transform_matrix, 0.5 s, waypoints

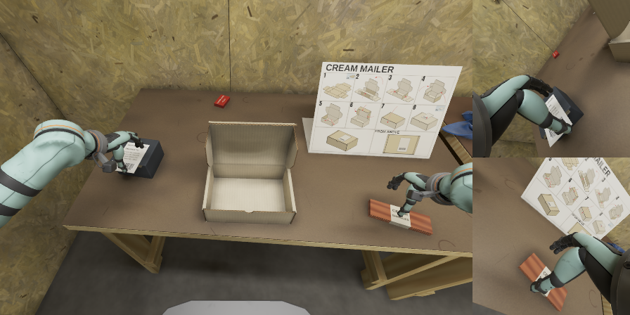R 405 -413 883, -8 8 -99, 97 -22 -10, 71, tips 12 -3 104, 18 81 105, 4 81 105. L 513 287 922, 10 -3 -99, -96 26 -10, 70, tips 13 2 105, 18 -80 106, 3 -80 106. Base. Head 0 45. Camera 123 0 1393, 63 0 -77, 0 -100 0
right matrix: 0.231 0.970 -0.082 0.405 0.971 -0.224 0.082 -0.413 0.061 -0.099 -0.993 0.883; gripper: 0.071; thumb: 0.012 -0.003 0.104; index: 0.018 0.081 0.105; middle: 0.004 0.081 0.105
left matrix: -0.264 -0.960 0.098 0.513 -0.965 0.263 -0.027 0.287 0.000 -0.101 -0.995 0.922; gripper: 0.070; thumb: 0.013 0.002 0.105; index: 0.018 -0.080 0.106; middle: 0.003 -0.080 0.106
base: 0.000 0.000 0.000
head: 0.002 0.786

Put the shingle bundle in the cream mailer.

right matrix: 0.351 0.936 -0.006 0.399 0.936 -0.351 -0.005 -0.471 -0.007 -0.004 -1.000 0.854; thumb: 0.013 -0.003 0.104
left matrix: -0.264 -0.960 0.097 0.513 -0.965 0.262 -0.028 0.288 0.002 -0.101 -0.995 0.921
base: -0.001 0.000 0.000
